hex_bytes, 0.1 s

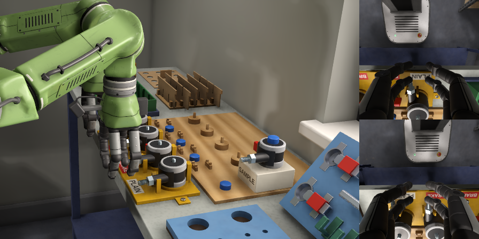R -97 413 811, -1 100 0, -37 -1 93, 26, tips 18 -21 146, 18 22 146, -18 19 146, -18 -21 146. L -172 414 1007, -1 100 -1, -34 0 94, 26, tips 18 21 147, 18 -21 147, -18 -22 147, -18 21 147. Base. Camera 442, 2 36 93, 100 -5 0

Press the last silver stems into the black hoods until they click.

87D8067F6800800800BC480080080080080080080081680280080080087D8067F6800800800BC280080D8008008008008007E880080080D800806800800
